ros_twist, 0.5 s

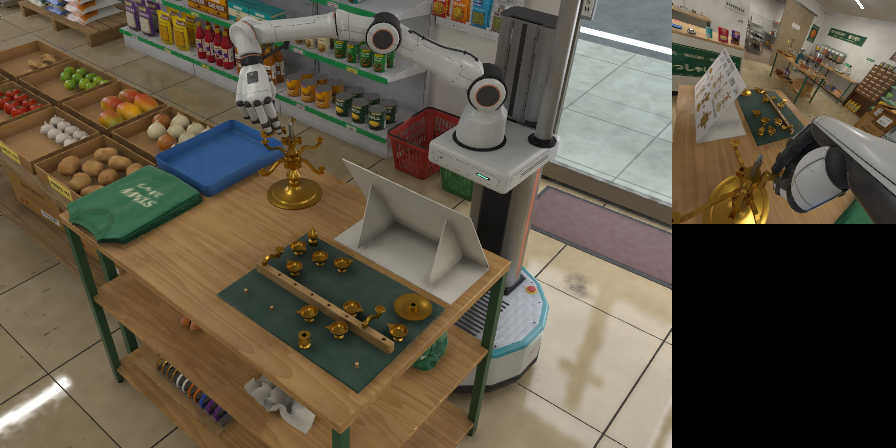R 562 -418 1070, -14 18 -97, 72 70 3, 0, tips 20 55 175, 34 77 178, 9 73 177, -15 61 79, -31 60 72. Base. Camera 1680 959 2041, -56 -56 -61, -70 71 -1

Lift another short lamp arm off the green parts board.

twist: {linear: {x: -0.001, y: -0.001, z: -0.010}, angular: {x: 0.00, y: -0.03, z: -0.05}}
gripper: {position: 0.000}
thumb: {thumb_x: 0.000, thumb_y: 0.005, thumb_z: 0.000}
index: {index_x: 0.001, index_y: -0.002, index_z: 0.001}
middle: {middle_x: 0.000, middle_y: -0.005, middle_z: -0.003}
ring: {ring_x: 0.000, ring_y: 0.000, ring_z: 0.000}
little: {little_x: 0.000, little_y: 0.000, little_z: 0.000}
cmd_vel: {linear: {x: 0.000, y: 0.000}, angular: {z: 0.000}}
